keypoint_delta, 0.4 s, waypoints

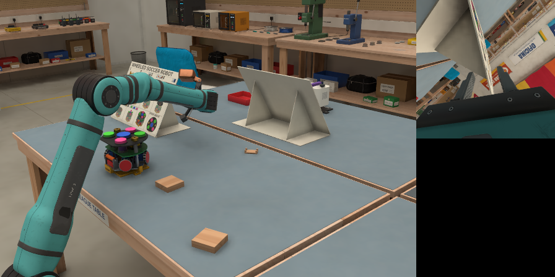R -175 513 1909, -68 15 72, -68 -50 -54, 50. Base. Camera 670, -1 34 94, 100 4 0

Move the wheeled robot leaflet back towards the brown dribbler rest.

R462508540 B500500500
